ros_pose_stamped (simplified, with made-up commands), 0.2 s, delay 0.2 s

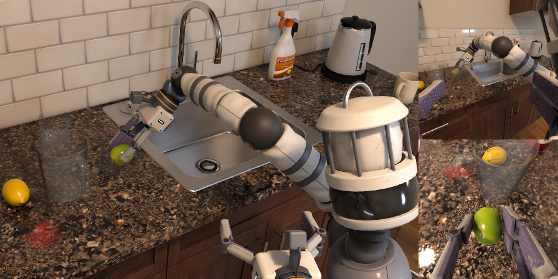R 587 -303 1029, 57 36 -74, 54 -84 0, 44. L 241 84 1203, 28 -96 -7, -96 -28 -1, 120. Camera 289 711 1746, 7 -84 -54, -99 -14 9
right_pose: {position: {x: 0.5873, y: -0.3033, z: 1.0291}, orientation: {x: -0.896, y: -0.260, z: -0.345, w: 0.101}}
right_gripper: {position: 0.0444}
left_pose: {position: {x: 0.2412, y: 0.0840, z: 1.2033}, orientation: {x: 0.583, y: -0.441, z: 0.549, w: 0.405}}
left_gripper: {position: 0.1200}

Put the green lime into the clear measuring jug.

right_pose: {position: {x: 0.6347, y: -0.2838, z: 1.1013}, orientation: {x: -0.886, y: -0.214, z: -0.401, w: 0.092}}
right_gripper: {position: 0.0410}
left_pose: {position: {x: 0.2411, y: 0.0842, z: 1.2032}, orientation: {x: 0.583, y: -0.441, z: 0.549, w: 0.405}}
